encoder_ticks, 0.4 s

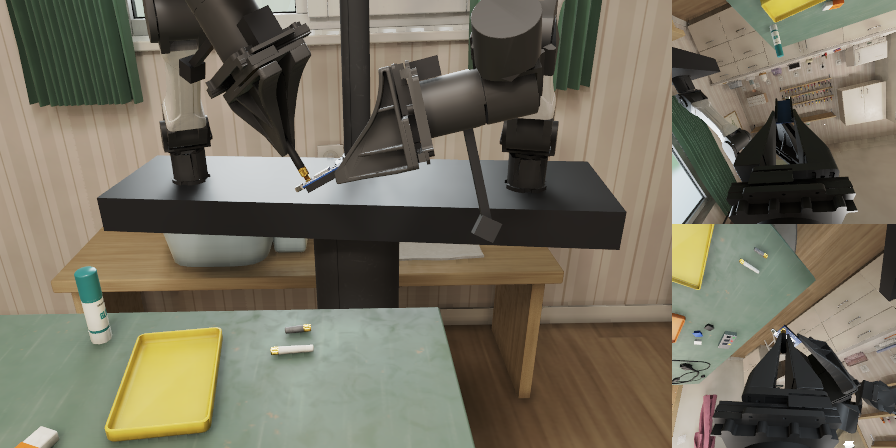R joints 30 42 34 82 68 -10, 438 -17 241, 12 50 -86, -72 64 27, 7. L joints 14 14 107 5 22 -44, 452 54 214, 8 -97 -23, 99 4 17, 25. Camera 1003 135 410, -90 -16 -41, -16 99 -4
2389,2526,2432,2980,2820,1929,7,2205,2207,3271,2109,2304,1542,25

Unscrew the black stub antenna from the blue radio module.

2425,2399,2635,2894,2840,1391,0,2213,2207,3271,2109,2291,1542,23
